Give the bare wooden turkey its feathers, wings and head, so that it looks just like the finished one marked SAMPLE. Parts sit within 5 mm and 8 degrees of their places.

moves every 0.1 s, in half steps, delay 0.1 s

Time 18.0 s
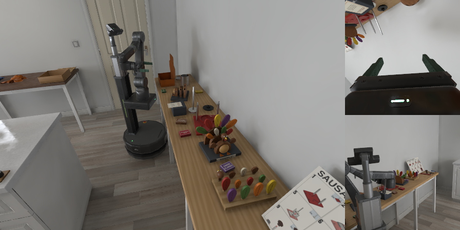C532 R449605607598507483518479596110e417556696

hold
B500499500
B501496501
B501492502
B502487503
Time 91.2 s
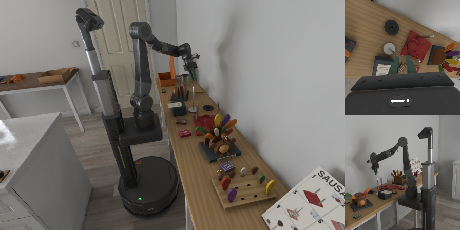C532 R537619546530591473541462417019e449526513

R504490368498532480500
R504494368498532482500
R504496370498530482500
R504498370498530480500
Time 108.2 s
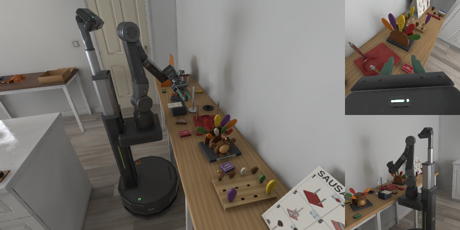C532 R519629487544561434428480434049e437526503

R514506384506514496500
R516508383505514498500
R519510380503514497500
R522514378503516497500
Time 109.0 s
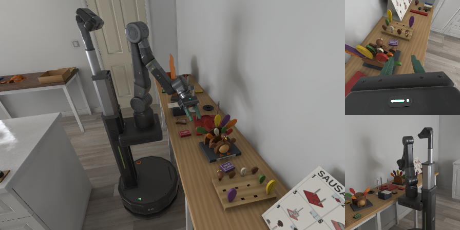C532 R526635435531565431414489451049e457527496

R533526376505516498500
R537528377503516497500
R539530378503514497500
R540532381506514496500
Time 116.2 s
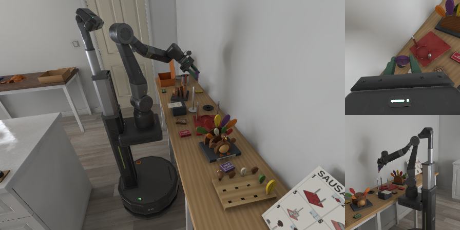C532 R538606543570571490454534418037e434526498

R472552620508482496500
R472554620506482496500
R472556620505482498500
R471556619505482498500
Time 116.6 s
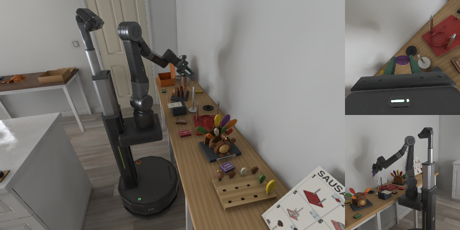C532 R532617568573569501465538414037e444526511

R471556617506484496500
R470558615506484496500
R471556604506484496500
R474552592505484498500
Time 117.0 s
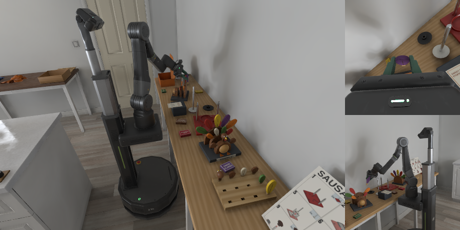C532 R526629593574566512477542412037e451529530

R479542571504490499500
R487530548503494499500
R494516523
hold
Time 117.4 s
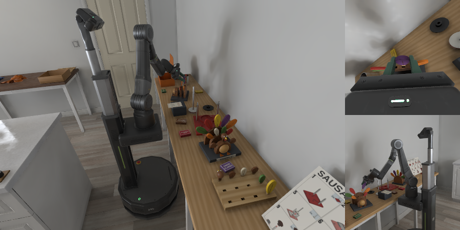C532 R522638607574565518483544412037e454533541

hold
hold
R500500500
hold
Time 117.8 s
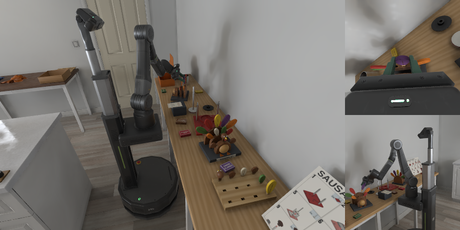C532 R522638607574565518483544412037e454533541

R501500498
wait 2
R499500496
R499502496
R501506496502502501500
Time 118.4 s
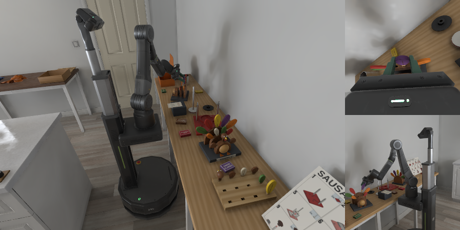C532 R522638607574565518483544412037e454533541

R503508499
R501508503
R499508502
R499508502
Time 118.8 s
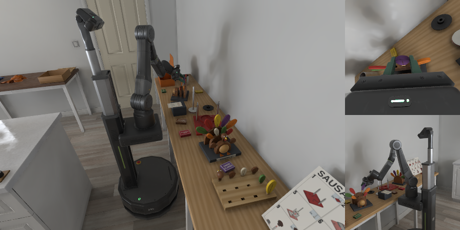C532 R522640608574565518482544412037e455534543

R501508503
R501510503
R501510503
R501510503
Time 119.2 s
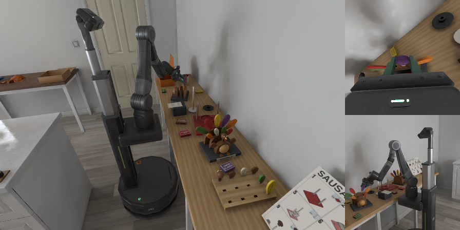C532 R522642609574565518483544412037e456535545

R501510503
R499508502
R499508502
R500506500
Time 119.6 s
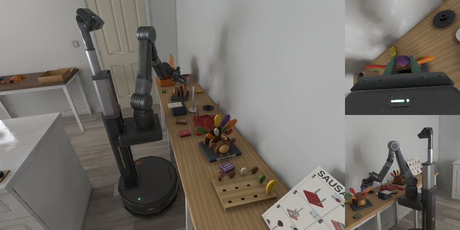C532 R522644610574565518482545412037e457536547

R501498498
hold
hold
hold
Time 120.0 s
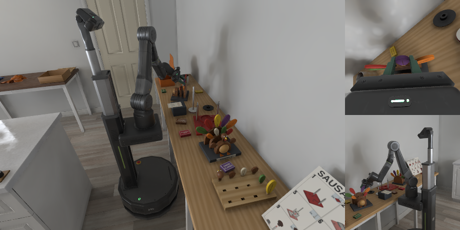C532 R522645610574565518482544412037e457536547

hold
hold
R499500497500500500512
hold
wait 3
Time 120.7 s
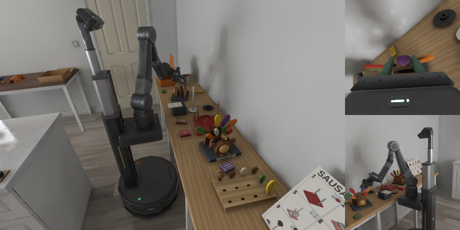C532 R522645610574565518482544412049e457536547

R486486493
R466468488
R461456473500502500500
R466454458497506501500
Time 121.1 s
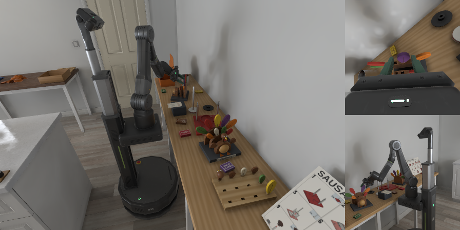C532 R517639607574565518482544412049e452533541

R483458435497510503500
R502462411495512502500
R519468392495514502500
R532472380494518504500
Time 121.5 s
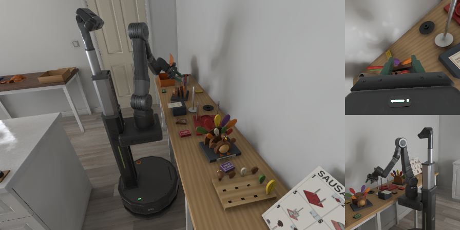C532 R516631589574567510474541413049e447528525

R542476375494518504500
R544478376492518504500
R545480374492518504500
R545482374492518504500
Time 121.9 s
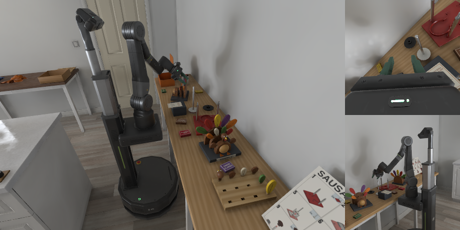C532 R525626562572570497461536415049e442526509

R545482374493518502500
R544484376493518502500
R544486376494518504500
R547486374494518504500
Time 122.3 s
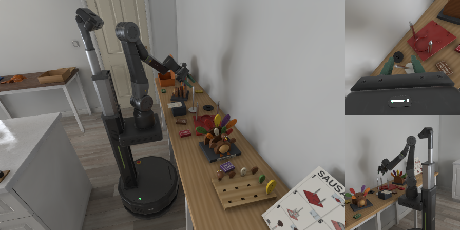C532 R535623535568572485450531419049e436526502

R547488374493518502500
R545490374491520501500
R545492374492520504500
R547494374492518504500
